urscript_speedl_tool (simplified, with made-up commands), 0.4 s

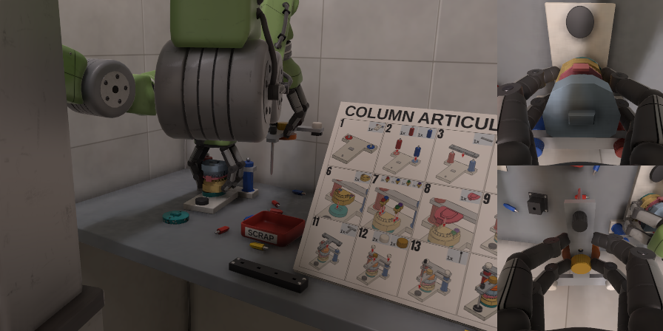R 70 172 976, 10 97 24, -92 0 39, 22, tips 18 -18 146, 18 20 146, -18 19 146, -18 -18 146. L -72 319 1054, 0 100 1, -91 0 40, 45, tips 19 30 146, 18 -31 146, -18 -36 146, -18 36 146. Base. Camera 364, 0 25 97, 100 -1 0

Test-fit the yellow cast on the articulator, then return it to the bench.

right: speedl(in_tool([-0.001, 0.000, 0.001, 0.00, 0.00, 0.00]), a=5)
right: rq_move(242)
right: set_thumb([0.000, 0.000, 0.000])
right: set_index([0.000, 0.000, 0.000])
right: set_middle([0.000, 0.000, 0.000])
right: set_ring([0.000, 0.000, 0.000])
left: speedl(in_tool([-0.002, -0.003, -0.017, 0.00, 0.00, 0.00]), a=5)
left: rq_move(194)
left: set_thumb([0.000, 0.000, 0.000])
left: set_index([0.003, 0.000, 0.000])
left: set_middle([0.000, 0.000, 0.000])
left: set_ring([0.000, 0.000, 0.000])
set_base([0.000, 0.000, 0.000])
